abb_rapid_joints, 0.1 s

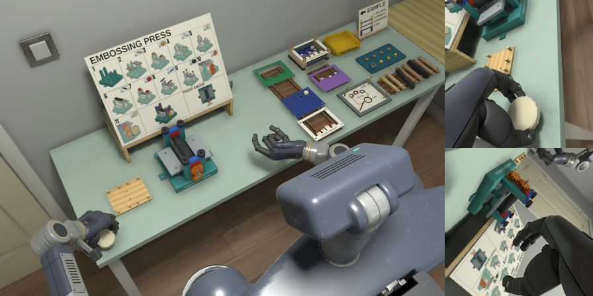R joints 99 53 -111 112 -41 19 -6, 501 -208 150, 100 4 1, -4 99 -9, 47, tips 15 15 124, 24 78 126, 7 78 125, -10 40 66, -21 39 59. L joints 73 68 -83 76 98 -72 -64, 490 354 40, 1 2 -100, -49 87 1, 47, tips 15 -14 124, 24 -76 125, 6 -77 125, -10 -41 57, -22 -41 52. Torso joints 529. Base. Camera -83 301 1124, 50 -30 -81, -52 -86 0
T_ROB_R: MoveAbsJ [99.3,53.5,-111.3,111.7,-41.4,18.8,-5.5], vmax, fine, tool0;
T_ROB_R: g_MoveTo 47.5;
T_ROB_R: Set_thumb [15.3,15.4,124.3];
T_ROB_R: Set_index [23.9,77.9,125.7];
T_ROB_R: Set_middle [6.6,77.8,125.4];
T_ROB_R: Set_ring [-10.0,40.2,66.3];
T_ROB_R: Set_little [-21.2,39.1,59.5];
T_ROB_L: MoveAbsJ [72.6,68.2,-82.7,75.8,98.5,-72.4,-64.0], vmax, fine, tool0;
T_ROB_L: g_MoveTo 47.3;
T_ROB_L: Set_thumb [15.1,-14.3,124.4];
T_ROB_L: Set_index [23.9,-76.3,125.4];
T_ROB_L: Set_middle [5.8,-77.0,125.3];
T_ROB_L: Set_ring [-9.6,-40.9,57.2];
T_ROB_L: Set_little [-21.7,-41.2,51.6];
Set_torso [529.3];
Set_base [0.0,0.0,0.0];

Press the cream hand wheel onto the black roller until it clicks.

T_ROB_R: MoveAbsJ [99.4,53.5,-111.3,111.7,-41.4,18.8,-5.5], vmax, fine, tool0;
T_ROB_R: g_MoveTo 47.1;
T_ROB_R: Set_thumb [15.2,15.6,124.3];
T_ROB_R: Set_index [23.8,78.4,125.8];
T_ROB_R: Set_middle [6.6,77.7,125.4];
T_ROB_R: Set_ring [-10.1,40.2,65.7];
T_ROB_R: Set_little [-21.0,39.4,59.1];
T_ROB_L: MoveAbsJ [73.4,70.6,-84.7,84.3,95.2,-69.6,-61.1], vmax, fine, tool0;
T_ROB_L: g_MoveTo 32.8;
T_ROB_L: Set_thumb [17.3,-41.3,119.3];
T_ROB_L: Set_index [22.2,-62.7,123.1];
T_ROB_L: Set_middle [5.8,-63.5,122.1];
T_ROB_L: Set_ring [-9.7,-40.8,57.3];
T_ROB_L: Set_little [-21.4,-41.3,51.2];
Set_base [-0.1,0.0,0.0];
